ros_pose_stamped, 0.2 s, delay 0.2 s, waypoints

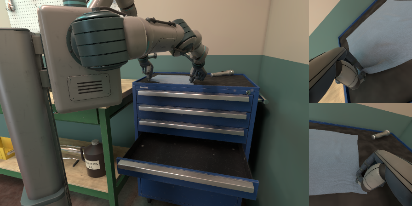R 660 239 398, -16 40 -90, 94 34 -2, 0, tips 17 44 116, 18 53 119, 6 34 83, -8 30 75, -17 31 67. L 475 429 400, -1 -1 -100, -71 -71 2, 0, tips 16 -40 118, 17 -55 120, 7 -33 79, -8 -29 72, -17 -30 63. Camera -15 -597 606, 43 85 -30, 89 -46 -2
right_pose: {position: {x: 0.6602, y: 0.2394, z: 0.3981}, orientation: {x: -0.563, y: -0.797, z: -0.119, w: 0.183}}
right_gripper: {position: 0.0000}
right_thumb: {thumb_x: 0.0169, thumb_y: 0.0439, thumb_z: 0.1155}
right_index: {index_x: 0.0178, index_y: 0.0533, index_z: 0.1192}
right_middle: {middle_x: 0.0063, middle_y: 0.0345, middle_z: 0.0831}
right_ring: {ring_x: -0.0084, ring_y: 0.0303, ring_z: 0.0750}
right_little: {little_x: -0.0174, little_y: 0.0312, little_z: 0.0667}
left_pose: {position: {x: 0.4754, y: 0.4285, z: 0.4002}, orientation: {x: 0.924, y: -0.383, z: -0.004, w: 0.009}}
left_gripper: {position: 0.0000}
left_thumb: {thumb_x: 0.0162, thumb_y: -0.0400, thumb_z: 0.1182}
left_index: {index_x: 0.0169, index_y: -0.0550, index_z: 0.1204}
left_middle: {middle_x: 0.0069, middle_y: -0.0328, middle_z: 0.0795}
left_ring: {ring_x: -0.0082, ring_y: -0.0295, ring_z: 0.0719}
left_little: {little_x: -0.0166, little_y: -0.0300, little_z: 0.0626}

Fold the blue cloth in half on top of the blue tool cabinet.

right_pose: {position: {x: 0.6598, y: 0.2410, z: 0.3972}, orientation: {x: -0.563, y: -0.797, z: -0.118, w: 0.183}}
right_thumb: {thumb_x: 0.0152, thumb_y: 0.0375, thumb_z: 0.1221}
right_index: {index_x: 0.0148, index_y: 0.0673, index_z: 0.1222}
right_middle: {middle_x: 0.0063, middle_y: 0.0363, middle_z: 0.0864}
right_ring: {ring_x: -0.0084, ring_y: 0.0311, ring_z: 0.0782}
right_little: {little_x: -0.0182, little_y: 0.0320, little_z: 0.0708}
left_pose: {position: {x: 0.4754, y: 0.4285, z: 0.4002}, orientation: {x: 0.926, y: -0.378, z: -0.004, w: 0.012}}
left_thumb: {thumb_x: 0.0184, thumb_y: -0.0633, thumb_z: 0.1083}
left_index: {index_x: 0.0214, index_y: -0.0318, index_z: 0.1106}
left_middle: {middle_x: 0.0067, middle_y: -0.0313, middle_z: 0.0730}
left_ring: {ring_x: -0.0082, ring_y: -0.0282, ring_z: 0.0668}
left_little: {little_x: -0.0163, little_y: -0.0301, little_z: 0.0587}
